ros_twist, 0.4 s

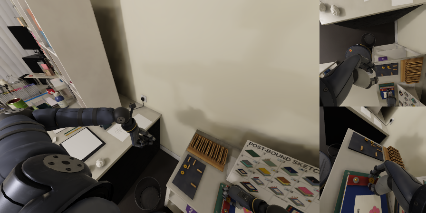R 405 -223 61, 0 -1 -100, 50 86 -1, 12, tips 13 33 124, 24 59 125, 7 61 125, -10 43 55, -22 42 51. L 388 235 305, 33 -81 -49, 19 -45 87, 17, tips 15 -31 125, 24 -62 126, 6 -63 125, -10 -40 66, -21 -39 60. Base. Camera 124 42 808, 67 37 -64, 48 -88 0

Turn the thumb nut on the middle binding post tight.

right_twist: {linear: {x: 0.000, y: 0.002, z: 0.001}, angular: {x: 0.01, y: -0.01, z: -0.69}}
right_gripper: {position: 0.000}
right_thumb: {thumb_x: 0.004, thumb_y: 0.000, thumb_z: -0.002}
right_index: {index_x: 0.000, index_y: 0.000, index_z: 0.000}
right_middle: {middle_x: 0.000, middle_y: 0.000, middle_z: 0.000}
right_ring: {ring_x: 0.000, ring_y: 0.000, ring_z: 0.000}
right_little: {little_x: 0.000, little_y: 0.000, little_z: 0.000}
left_twist: {linear: {x: 0.000, y: 0.000, z: 0.000}, angular: {x: 0.00, y: 0.00, z: 0.00}}
left_gripper: {position: 0.016}
left_thumb: {thumb_x: 0.000, thumb_y: 0.000, thumb_z: 0.000}
left_index: {index_x: 0.000, index_y: 0.000, index_z: 0.000}
left_middle: {middle_x: 0.000, middle_y: 0.000, middle_z: 0.000}
left_ring: {ring_x: 0.000, ring_y: 0.000, ring_z: 0.000}
left_little: {little_x: 0.000, little_y: 0.000, little_z: 0.000}
cmd_vel: {linear: {x: 0.000, y: 0.000}, angular: {z: 0.000}}
